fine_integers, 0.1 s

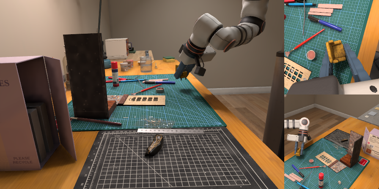R 220 -364 61, -15 -59 -79, -97 25 0, 29. Camera 826 76 228, -65 -69 -31, -72 69 -4
21984,-36369,6139,15768,-20285,5390,2888

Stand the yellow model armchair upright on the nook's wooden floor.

22008,-36382,6298,15750,-20260,5382,2700
